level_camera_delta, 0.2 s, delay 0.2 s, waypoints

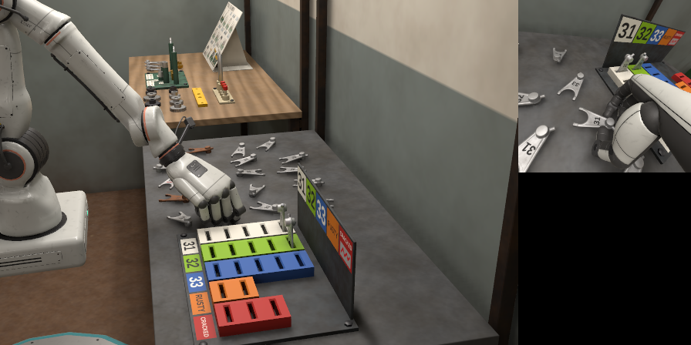R -104 669 1316, 16 96 21, 80 -1 -60, 7, tips 25 45 153, 26 84 156, 9 61 96, -14 57 86, -29 57 77. Base. Camera 665, -1 38 92, 100 2 0

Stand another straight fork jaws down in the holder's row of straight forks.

R502493500500501500493t501510497i502491496m500500496r499501496l500501497
